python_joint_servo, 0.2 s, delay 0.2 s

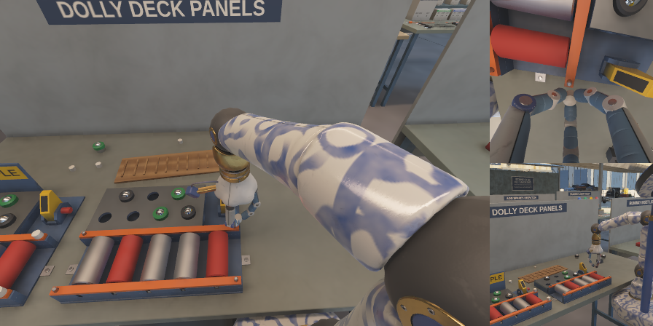R joints -3 -6 24 118 2 68 46, 336 149 946, -1 -2 -100, 94 -34 0, 12, tips 0 -16 147, 11 6 146, -13 6 146. Torso joints 389. Base. Camera 22 147 1418, 73 -3 -69, -5 -100 0
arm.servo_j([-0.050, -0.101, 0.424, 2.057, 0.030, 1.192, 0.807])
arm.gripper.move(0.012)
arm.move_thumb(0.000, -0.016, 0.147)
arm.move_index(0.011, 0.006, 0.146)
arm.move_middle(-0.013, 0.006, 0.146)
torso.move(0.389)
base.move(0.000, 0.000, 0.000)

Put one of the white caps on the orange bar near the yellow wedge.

arm.servo_j([-0.059, -0.092, 0.436, 2.049, 0.039, 1.194, 0.828])
arm.gripper.move(0.000)
arm.move_thumb(0.000, -0.005, 0.141)
arm.move_index(0.000, 0.000, 0.140)
arm.move_middle(0.001, -0.003, 0.138)
